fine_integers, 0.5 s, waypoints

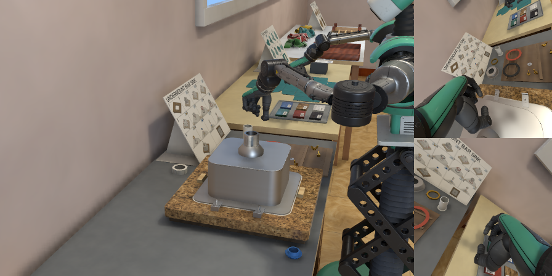R 416 -430 983, 1 1 -100, 100 -10 0, 13, tips 17 27 107, 17 67 108, 6 43 74, -10 40 66, -21 39 59. L 442 166 1015, 0 0 -100, -65 76 0, 13, tips 17 -27 106, 17 -67 108, 7 -43 74, -10 -40 66, -21 -39 59. Base. Camera 144 1618 1513, 29 -89 -36, -95 -31 0
41572,-43012,98318,-23268,-21070,-150,1315,1737,2689,10655,1726,6697,10752,648,4311,7419,-988,4024,6591,-2120,3892,5917,44152,16608,101499,10916,-29419,-35,1301,1715,-2704,10637,1734,-6681,10780,664,-4330,7398,-964,-4036,6567,-2148,-3948,5947,0,0,0

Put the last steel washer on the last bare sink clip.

41595,-42998,98343,-23267,-21068,-158,1361,1740,2681,10657,1715,6682,10751,647,4317,7435,-992,4024,6606,-2091,3896,5920,40043,338,89401,4737,-31039,84,1311,1711,-2739,10640,1687,-6651,10767,664,-4332,7409,-968,-4082,6544,-2131,-3949,5958,1,1,-1
